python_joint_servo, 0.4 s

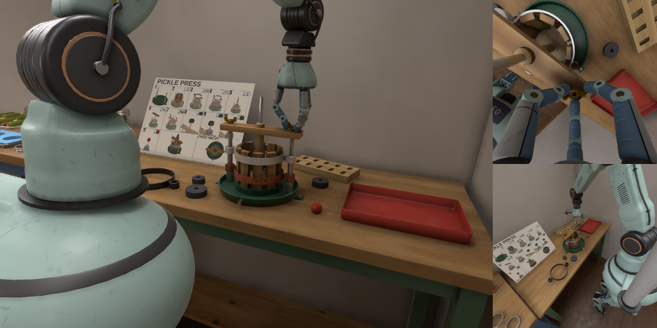R joints 19 24 104 2 48 58, 459 -158 198, 0 0 -100, 19 -98 0, 25, tips 0 -17 147, 21 12 147, -17 10 146. Torso joints 315. Base. Camera -321 -384 366, 86 39 -32, 42 -91 2
arm.servo_j([0.335, 0.423, 1.807, 0.043, 0.834, 1.016])
arm.gripper.move(0.025)
arm.move_thumb(0.000, -0.017, 0.147)
arm.move_index(0.021, 0.012, 0.147)
arm.move_middle(-0.017, 0.010, 0.146)
torso.move(0.315)
base.move(0.000, 0.000, 0.000)

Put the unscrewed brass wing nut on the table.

arm.servo_j([0.334, 0.423, 1.807, 0.043, 0.834, 0.981])
arm.gripper.move(0.021)
arm.move_index(0.022, 0.012, 0.146)
arm.move_middle(-0.011, 0.007, 0.147)
